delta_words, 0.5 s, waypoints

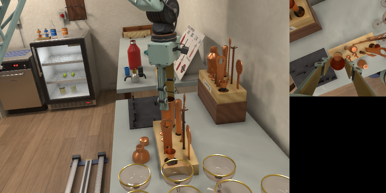R 52 454 911, 0 100 0, -44 0 -90, 57. Camera 613, -4 43 90, 100 8 0

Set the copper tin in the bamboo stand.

R left 2 down 8 near 1 close 12
